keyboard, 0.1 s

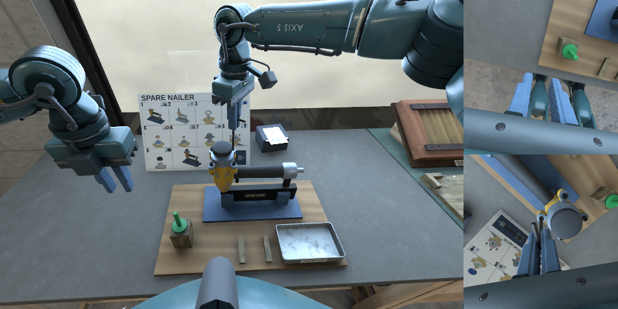R 6 275 417, -1 100 -1, -50 -1 -87, 4. L -219 302 243, 1 100 1, 100 -1 6, 24. Base. Head -3 42. Camera 592, 0 67 74, 100 0 0

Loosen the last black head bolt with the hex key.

R> e12 x4
